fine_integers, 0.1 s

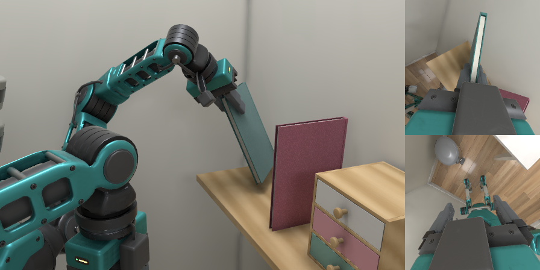R 346 9 1136, 0 0 -100, 0 -100 0, 94. L 319 523 1263, 34 60 -72, 90 1 43, 17. Camera 618 -336 1522, -38 86 -33, 91 40 0
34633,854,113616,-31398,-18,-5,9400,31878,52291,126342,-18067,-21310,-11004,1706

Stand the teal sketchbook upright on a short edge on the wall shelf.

34624,826,113614,-31398,-18,-7,9400,32477,52686,127018,-20211,-19409,-10413,0
